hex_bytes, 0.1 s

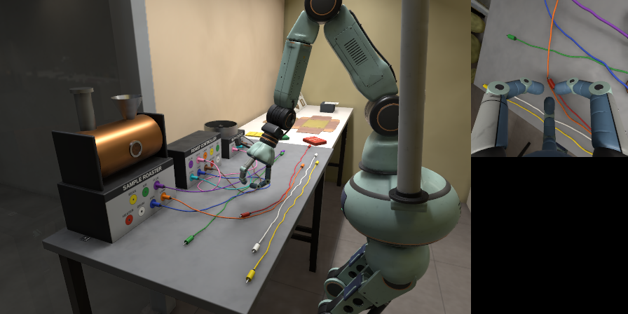R 28 431 928, -47 83 -29, 49 52 70, 20, tips 0 -18 133, 15 9 133, -16 9 133. Base. Camera 534, 0 34 94, 100 1 0

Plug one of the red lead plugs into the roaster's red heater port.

79F88E82F8417D18CBDBB800800800800800800800800800800800800
